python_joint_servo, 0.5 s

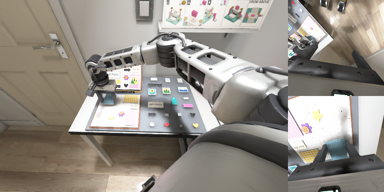R joints 85 21 -103 69 -89 75 -95, 531 -114 851, -1 0 -100, 60 80 -1, 57. L joints 144 26 -112 88 -43 98 -124, 389 111 1228, 0 0 -100, 0 100 0, 110. Torso joints 412. Base. Head -35 46. Camera 106 -46 1286, 57 -40 -72, -57 -82 0
right.servo_j([1.488, 0.361, -1.806, 1.205, -1.547, 1.302, -1.649])
right.gripper.move(0.057)
left.servo_j([2.518, 0.456, -1.957, 1.542, -0.751, 1.703, -2.169])
left.gripper.move(0.110)
torso.move(0.412)
base.move(0.000, 0.000, 0.000)
head.move(-0.610, 0.805)

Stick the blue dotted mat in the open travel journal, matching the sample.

right.servo_j([1.469, 0.289, -1.799, 1.105, -1.544, 1.299, -1.667])
right.gripper.move(0.051)
left.servo_j([2.518, 0.457, -1.957, 1.542, -0.751, 1.703, -2.170])
